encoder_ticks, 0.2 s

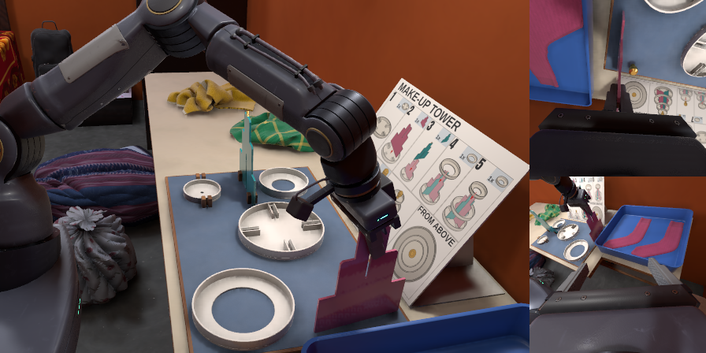R joints 49 -5 -7 115 50 71 66, 354 -365 274, 66 54 -52, 58 -81 -11, 110. L joints -6 56 37 73 -71 68 71, 617 23 159, 38 9 -92, -22 97 0, 4. Torso joints 499. Camera 348 -528 600, 15 86 -49, 99 -15 5
2607,1986,1971,3361,2618,2857,2800,110,1985,2685,2464,2882,1242,2816,2858,4,499

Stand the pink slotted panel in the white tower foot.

2607,1986,1971,3362,2618,2857,2799,110,1982,2680,2466,2876,1247,2824,2852,0,499
